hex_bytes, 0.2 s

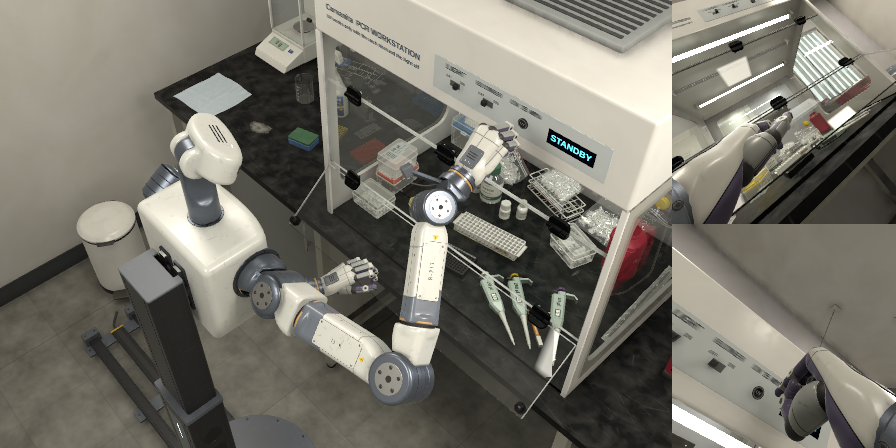R 297 925 1126, 72 31 62, 23 -95 21, 0, tips 21 44 80, 18 48 125, 6 43 74, -10 40 66, -22 38 59. L 29 1599 1302, 77 60 22, -58 80 -16, 0, tips 65 -96 80, 23 -80 104, 4 -84 111, -13 -78 105, -31 -68 91. Camera 2587, -3 72 70, 100 4 0

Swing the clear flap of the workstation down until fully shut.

800800800800800800FFF80080080080080080080080080080080080080080080073D7F6A0983A7FF7FEFFF80080080080080080080080080080380580D800800800
